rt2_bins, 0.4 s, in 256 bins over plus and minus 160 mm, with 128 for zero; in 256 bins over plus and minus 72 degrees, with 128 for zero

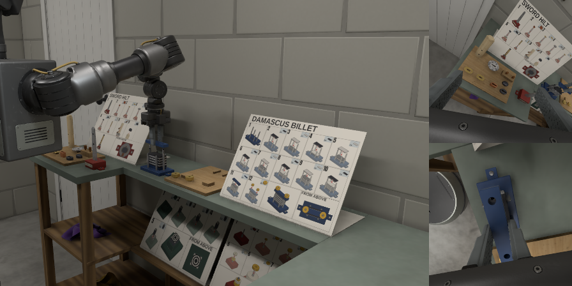R 574 -158 942, 1 0 -100, 98 -21 1, 24. L 351 426 1175, 73 -23 -64, 2 -93 36, 110. Base. Camera -618 -1226 1306, 81 54 -23, 56 -83 1

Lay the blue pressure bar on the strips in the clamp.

0 128 128 125 128 128 128 255 128 128 128 128 128 128 0 128 128 128
